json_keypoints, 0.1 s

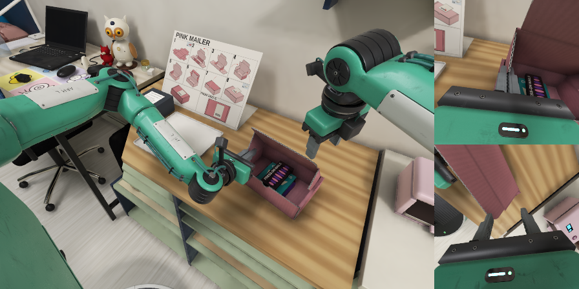R 615 -136 240, 22 -1 -97, 90 -38 21, 56. L 628 40 92, 98 -1 -19, 0 -100 5, 2. Base. Camera 201 -178 575, 55 46 -70, 65 -76 1
{"right": {"points": [588.6, -135.2, 357.2, 581.0, -121.5, 232.3, 649.7, -150.6, 248.2]}, "left": {"points": [510.2, 41.2, 114.9, 628.0, 29.0, 92.5, 628.0, 51.1, 91.3]}, "base": [0.0, 0.0, 0.000]}

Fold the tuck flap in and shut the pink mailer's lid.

{"right": {"points": [618.1, -78.2, 358.7, 593.2, -69.9, 235.6, 667.3, -86.3, 243.1]}, "left": {"points": [510.4, 41.4, 114.2, 628.3, 30.5, 92.3, 628.2, 50.5, 91.3]}, "base": [-0.1, 0.1, 0.000]}
